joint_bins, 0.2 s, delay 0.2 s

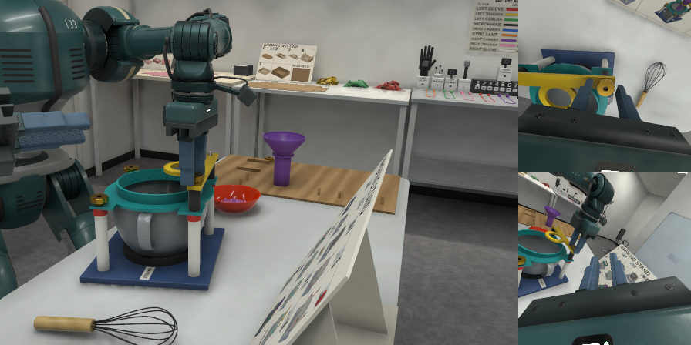R joints 69 57 -68 75 -13 61 -134, 568 -218 307, 24 97 -1, 69 -16 71, 20. L joints 97 5 -96 60 -81 89 -100, 547 1 198, 0 -1 -100, 42 -91 1, 41. Torso joints 345. Base. Camera 1096 -540 439, -58 76 -29, 79 62 4

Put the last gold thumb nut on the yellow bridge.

128 128 128 128 128 128 128 46 131 128 130 127 130 132 128 96 128 128 128 128
